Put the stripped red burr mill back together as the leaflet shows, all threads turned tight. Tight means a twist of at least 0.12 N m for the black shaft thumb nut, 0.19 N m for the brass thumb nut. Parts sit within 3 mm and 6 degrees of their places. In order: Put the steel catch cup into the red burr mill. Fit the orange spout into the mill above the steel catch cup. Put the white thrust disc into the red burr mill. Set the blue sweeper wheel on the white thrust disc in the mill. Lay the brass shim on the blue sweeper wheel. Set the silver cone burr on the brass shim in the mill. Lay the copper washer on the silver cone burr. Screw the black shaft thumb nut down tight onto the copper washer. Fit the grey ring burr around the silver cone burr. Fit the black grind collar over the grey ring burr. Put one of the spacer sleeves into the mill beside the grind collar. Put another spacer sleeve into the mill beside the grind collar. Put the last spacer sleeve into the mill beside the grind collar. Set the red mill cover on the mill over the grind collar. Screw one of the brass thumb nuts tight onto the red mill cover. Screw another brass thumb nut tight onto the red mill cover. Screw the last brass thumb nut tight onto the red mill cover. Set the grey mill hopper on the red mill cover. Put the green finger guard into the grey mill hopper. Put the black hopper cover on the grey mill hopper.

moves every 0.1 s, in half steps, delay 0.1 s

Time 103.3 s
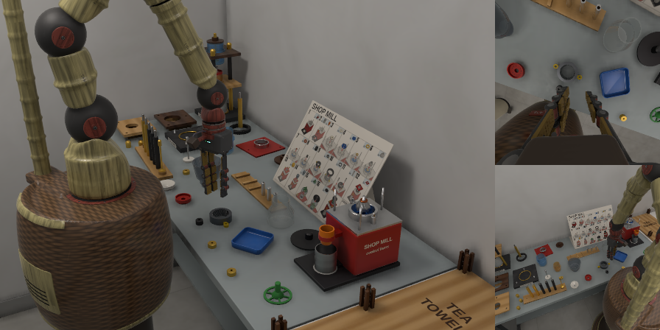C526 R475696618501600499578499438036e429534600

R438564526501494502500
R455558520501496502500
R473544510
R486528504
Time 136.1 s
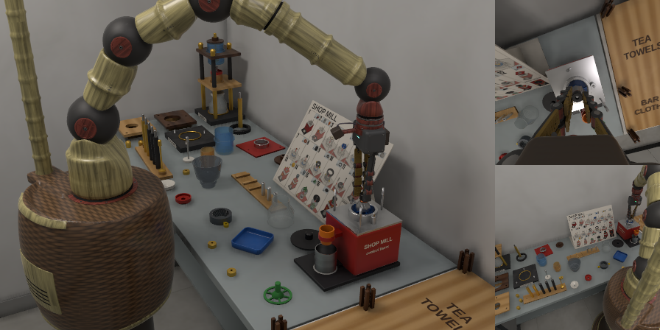C526 R572675573500600500509500400021e479556582

R494496502500614500500
R494496502500614500500
R494496502500614500500
R494496502501614502500
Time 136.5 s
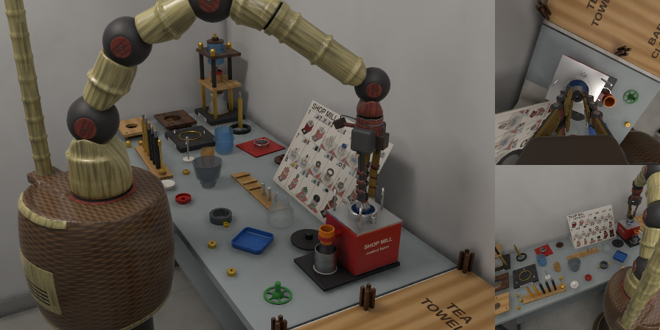C526 R572675573500600499433500426021e479556582

R494496502501614502500
R494496502500614500500
R494496502500614500500
R494496502500614500500
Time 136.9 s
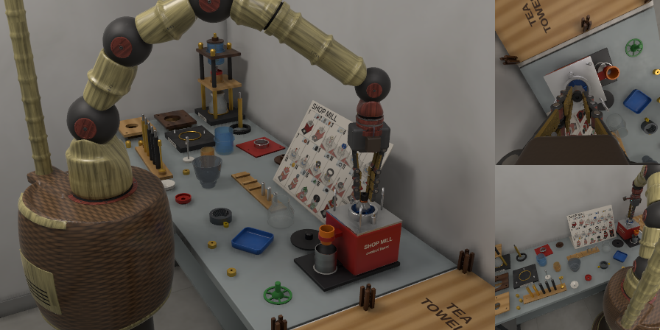C526 R572675573500600500400500500021e479556582

R494496502500614500500
R494496502500614500500
R494496502500614500510
R496496501500614500508
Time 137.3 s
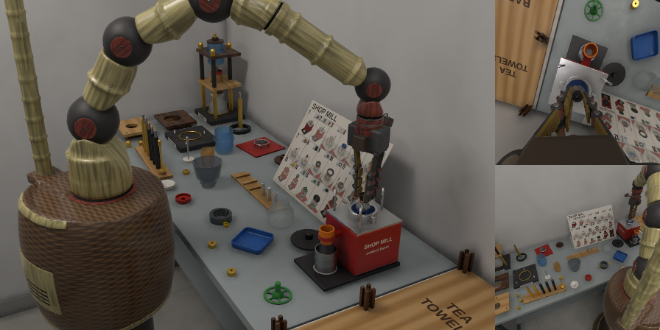C526 R572675573500600500433500574021e479556582

R496496501500600500500
R494496502500524500500
R494496502500444500500
R497496499500402500500
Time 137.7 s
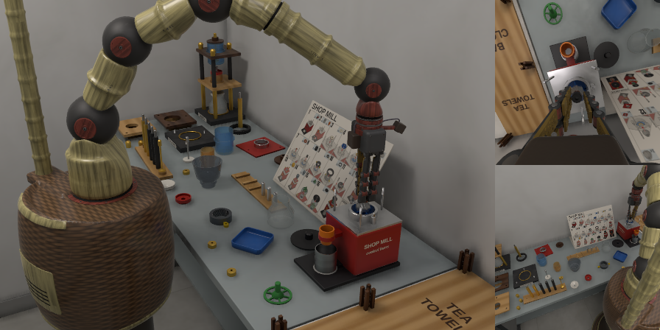C526 R571675573500600500467500594029e479556582

R499496498500394500500
R499496498500392500500
R497496499500394500500
R496496501500394500500
